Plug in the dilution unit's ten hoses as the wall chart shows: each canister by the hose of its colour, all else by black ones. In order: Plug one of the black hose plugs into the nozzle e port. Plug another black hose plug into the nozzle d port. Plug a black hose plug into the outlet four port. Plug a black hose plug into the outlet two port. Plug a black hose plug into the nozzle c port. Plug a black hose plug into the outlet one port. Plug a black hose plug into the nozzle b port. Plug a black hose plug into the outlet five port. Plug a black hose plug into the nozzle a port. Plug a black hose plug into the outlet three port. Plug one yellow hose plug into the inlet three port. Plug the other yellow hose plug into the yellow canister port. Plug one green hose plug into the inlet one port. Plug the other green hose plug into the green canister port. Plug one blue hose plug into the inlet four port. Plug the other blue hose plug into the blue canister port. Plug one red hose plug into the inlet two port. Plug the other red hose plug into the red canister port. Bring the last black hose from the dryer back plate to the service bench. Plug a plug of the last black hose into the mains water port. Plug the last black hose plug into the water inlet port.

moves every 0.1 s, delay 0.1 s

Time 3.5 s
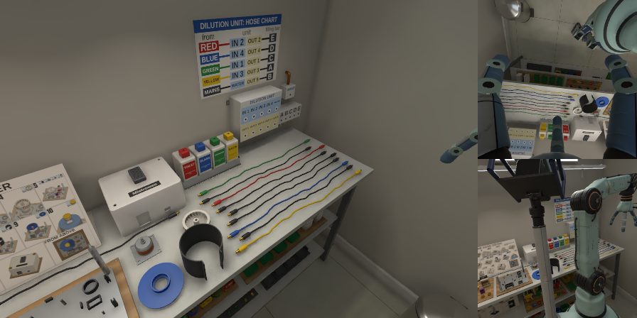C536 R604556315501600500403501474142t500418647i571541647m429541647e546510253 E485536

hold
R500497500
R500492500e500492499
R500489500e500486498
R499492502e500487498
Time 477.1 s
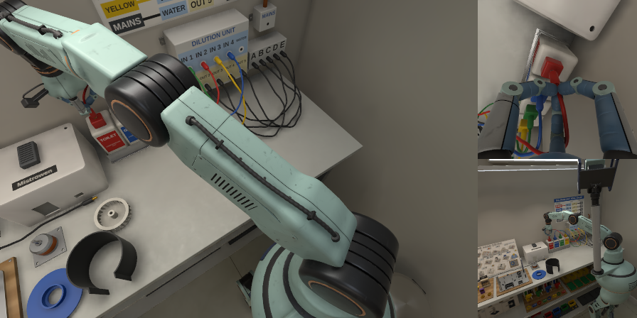C558 R391617370490598518455479587003t500492634i509505634m491505634e471558312 E468558

R500509500t500506495i490494493m511494493
R500512500t500508493i487491490m514491490
R500514500i487491490m514491490
R500515499
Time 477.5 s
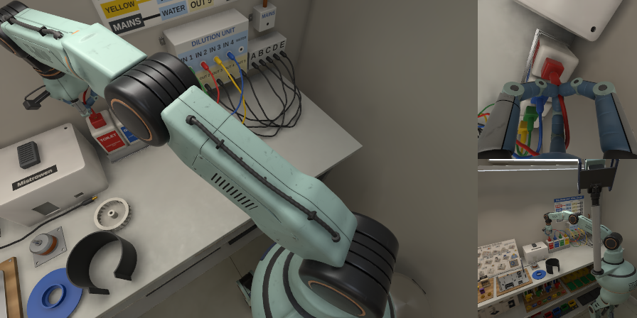C558 R391619370490598519455479587002t500494633i508505633m491506633e471557312 E468558

R500517499i487492491
R500518499m513492492
R500516500
R500518500
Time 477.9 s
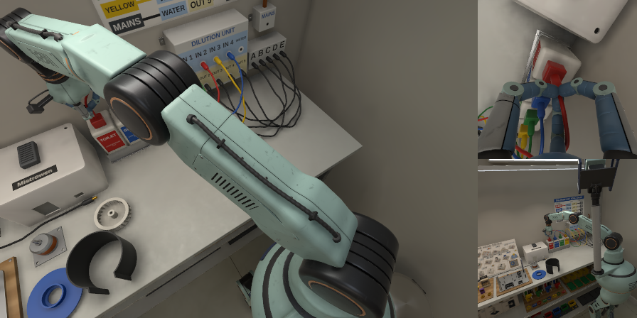C558 R391621369489598519455478587001t500494631i508505632m492506631e471556312 E468558

hold
hold
hold
R500507500t500505497i489493494m510493494
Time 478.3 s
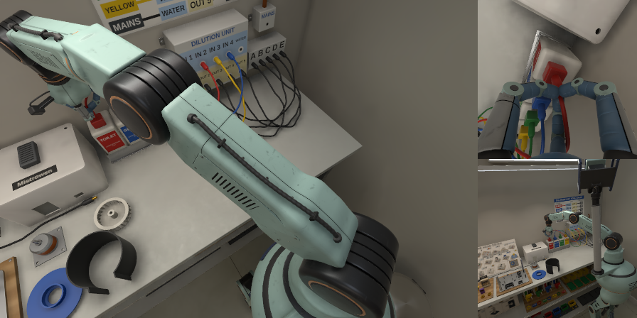C558 R391622369489598519456478587001t500495630i508506631m492506631e471556312 E468558

R500500500t500497500i497497498m502497498
R500499500t500487502i507503501m493503501
R500500500t500485501i510505501m490505501
R500498500t500485502i512506502m489506502
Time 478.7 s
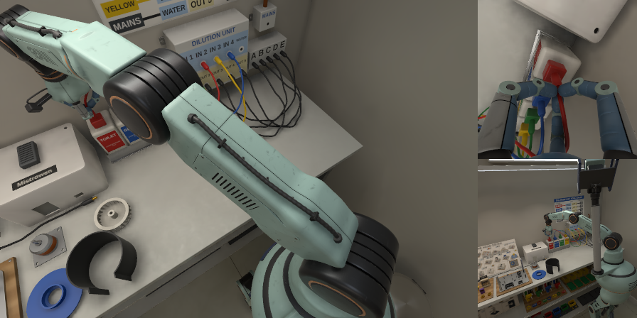C558 R392620369490598518455479587014t500485632i512507631m487508631e472556311 E468558

R500495500t500493500i508504501
R501494498t500498500i503502500m494503501
R503493496t500501500
R506489488i499500500
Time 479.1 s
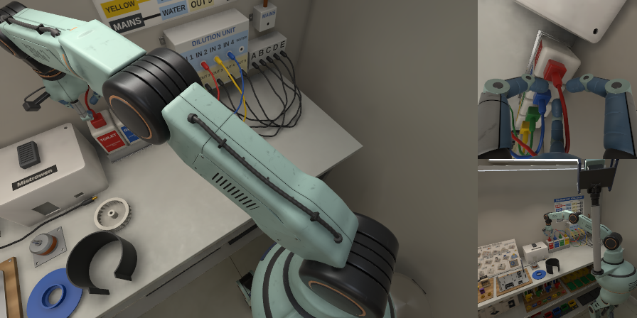C558 R392618368490598518455479587029t500478632i520511632m480511633e472555311 E468558

R509485479500501500500
R509486474499504500500m500501500
R508490472498508500500m502500500
R505495476497512499500m503499500
